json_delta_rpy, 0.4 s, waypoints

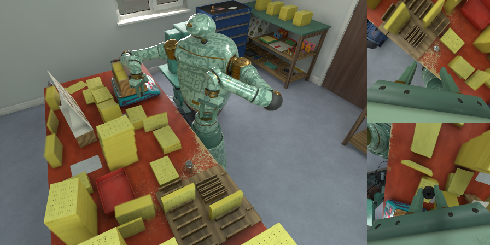R 373 -263 339, 0 0 -100, 100 8 0, 27. L 409 242 410, 25 0 -97, 0 -100 0, 58. Base. Camera 1141 655 1156, -58 -45 -68, -58 81 -4

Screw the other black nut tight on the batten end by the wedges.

{"right": {"position": {"x": 0.2, "y": 0.2, "z": 0.0}, "rotation": {"roll": -0.1, "pitch": 0.0, "yaw": 0.0}, "grip": 0.00}, "left": {"position": {"x": 0.1, "y": 0.2, "z": -0.1}, "rotation": {"roll": 0.0, "pitch": -0.1, "yaw": 0.0}}, "base": {"forward": -34.0, "left": -69.7, "turn_left": -9.6}}
